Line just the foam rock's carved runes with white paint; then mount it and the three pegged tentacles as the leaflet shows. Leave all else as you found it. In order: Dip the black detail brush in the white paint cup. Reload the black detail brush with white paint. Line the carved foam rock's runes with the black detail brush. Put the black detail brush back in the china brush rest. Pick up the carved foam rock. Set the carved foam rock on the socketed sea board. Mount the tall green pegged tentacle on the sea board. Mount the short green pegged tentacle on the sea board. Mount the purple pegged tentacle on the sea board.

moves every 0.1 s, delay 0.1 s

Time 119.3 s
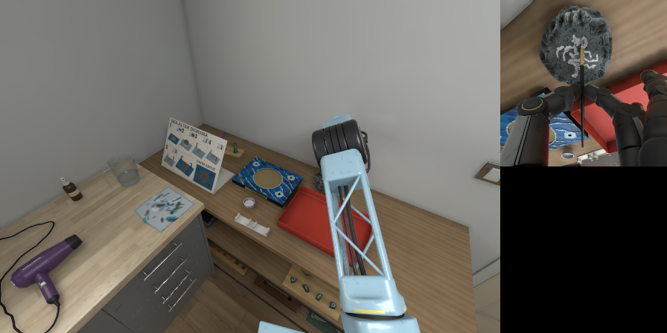C542 R599697456492600497538500407001t500485675i530595676m500509678r470595677e557584363

hold
hold
R502496500
R501493500
R493494498
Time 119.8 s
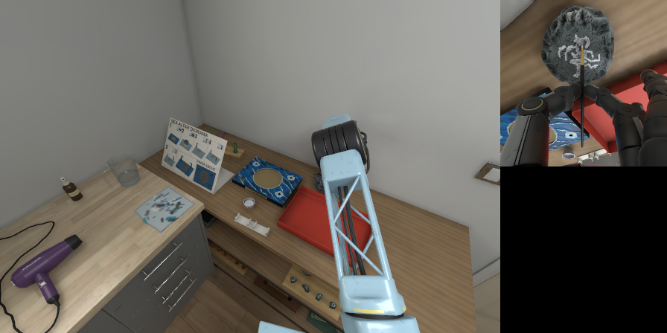C542 R599697457493600496538499407001t500485675i530595676m500509678r470595677e557584363

R484498496
R478500494
R478501494
R478500494
R479500494
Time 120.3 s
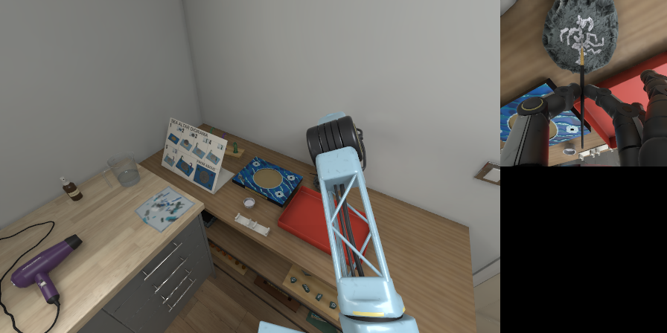C542 R591696455492600497538500407001t500485675i530595676m500509678r470595677e551580361

R487501496
R495502498
R499504499
R499504499
hold
